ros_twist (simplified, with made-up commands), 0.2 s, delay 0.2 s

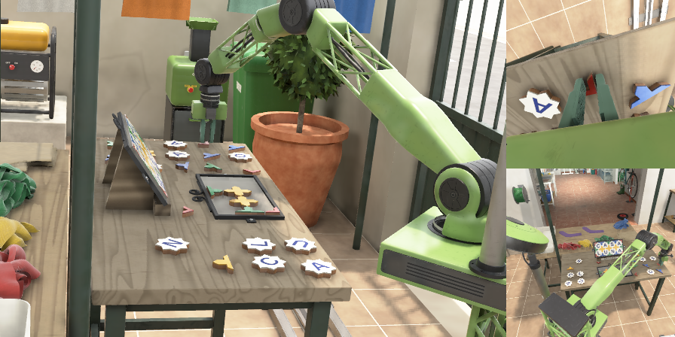R 1018 -270 11, 0 0 -100, -71 -70 0, 19. Base. Camera -397 1800 699, 49 -82 -29, -84 -53 9

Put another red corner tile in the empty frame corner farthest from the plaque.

twist: {linear: {x: 0.001, y: 0.002, z: -0.009}, angular: {x: 0.00, y: 0.00, z: 0.00}}
gripper: {position: 0.002}
cmd_vel: {linear: {x: 0.000, y: 0.000}, angular: {z: 0.00}}
